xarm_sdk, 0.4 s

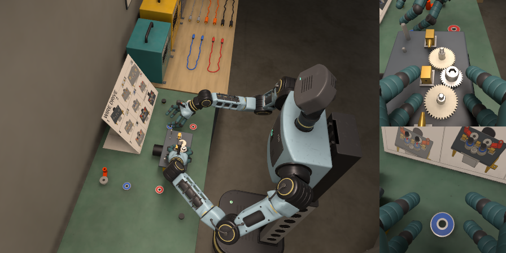R 578 -226 68, 72 26 -65, 34 -94 0, 49, tips 19 -33 131, 19 33 131, -19 33 131, -19 -33 131. L 493 -23 113, 0 -80 -60, -100 0 0, 49, tips 19 33 131, 19 -32 131, -19 -32 132, -19 33 132. Base. Camera 408 704 1349, 4 -58 -82, -99 -16 6
right.set_servo_cartesian([577.9, -225.9, 68.0, -179.7, -49.7, 19.8])
right.set_gripper_position(373)
right.move_thumb(18.6, -32.6, 131.2)
right.move_index(18.6, 32.6, 131.1)
right.move_middle(-18.6, 32.7, 130.9)
right.move_ring(-18.6, -32.8, 131.0)
left.set_servo_cartesian([493.5, -22.9, 112.8, -179.8, -52.9, -90.1])
left.set_gripper_position(372)
left.move_thumb(18.6, 32.7, 131.3)
left.move_index(18.6, -32.3, 130.9)
left.move_middle(-18.6, -31.6, 131.7)
left.move_ring(-18.6, 33.0, 131.8)
base.move(0.0, 0.0, 0.0)

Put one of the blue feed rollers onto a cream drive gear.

right.set_servo_cartesian([589.0, -221.2, 29.9, -179.7, -49.7, 19.8])
right.move_thumb(18.6, -32.1, 131.2)
right.move_index(18.6, 32.7, 131.1)
right.move_ring(-18.6, -32.9, 131.0)
left.set_servo_cartesian([529.1, 4.3, 154.4, -180.3, -53.2, -79.3])
left.move_thumb(18.6, 32.4, 131.3)
left.move_index(18.6, -32.4, 130.9)
left.move_middle(-18.6, -32.7, 130.7)
left.move_ring(-18.6, 32.2, 130.9)
base.move(0.0, -0.1, 0.0)
